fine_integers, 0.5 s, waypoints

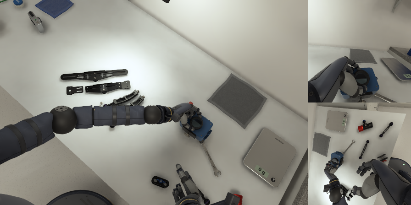R 469 -203 285, 52 74 -42, 6 -52 -85, 38, tips 15 20 124, 24 74 125, 6 73 125, -10 40 66, -21 39 59. L 723 -133 97, 18 -74 -65, -98 -14 -11, 31, tips 14 -15 124, 16 -78 125, 6 -44 65, -10 -41 58, -21 -41 53. Camera 278 -169 1019, 39 22 -90, 63 -77 8
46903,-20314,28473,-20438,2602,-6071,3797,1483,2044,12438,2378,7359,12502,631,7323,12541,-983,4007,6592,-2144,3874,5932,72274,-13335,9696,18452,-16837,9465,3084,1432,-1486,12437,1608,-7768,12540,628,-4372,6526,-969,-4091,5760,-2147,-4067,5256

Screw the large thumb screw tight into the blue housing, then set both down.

46733,-20246,28552,-20436,2634,-6036,3746,1505,2146,12480,2376,7364,12499,629,7377,12568,-991,4061,6547,-2124,3945,5895,70510,-9618,15696,19634,-14916,9602,1614,1868,-5086,11438,1895,-4308,11454,628,-4473,6241,-1064,-4208,5614,-2138,-4155,5095
